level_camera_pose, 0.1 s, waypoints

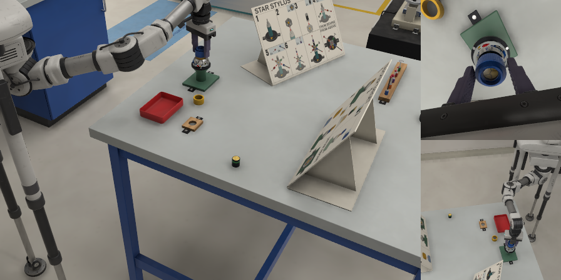R -30 846 1609, 0 100 1, -69 0 73, 51. Base. Camera 978, 0 62 79, 100 -1 0
R492712652500600501431500573051 B500500500

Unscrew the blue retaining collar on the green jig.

R492712652500600501431500573052 B500499500
